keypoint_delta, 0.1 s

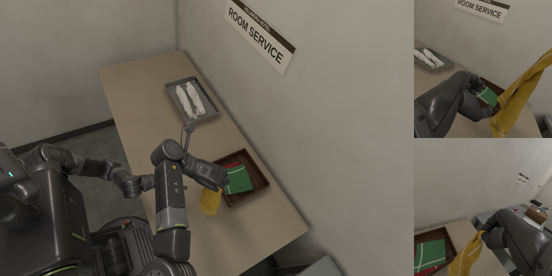R 98 663 296, 38 91 18, 86 -28 -43, 0, tips 9 51 120, 17 55 125, 3 55 126, -12 49 122, -27 52 110. L -18 843 354, 87 45 -20, -31 19 -93, 45, tips 15 -17 124, 21 -77 126, 4 -77 126, -13 -77 122, -27 -79 109. Base. Camera 1875, 7 82 56, 100 -8 0

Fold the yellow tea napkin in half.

R502499515501500502501501501t509518490i502483493m501491495r500500500 L496500494515482506502492521t500500500i500501500m500500500r500501500l500500500 B500500500
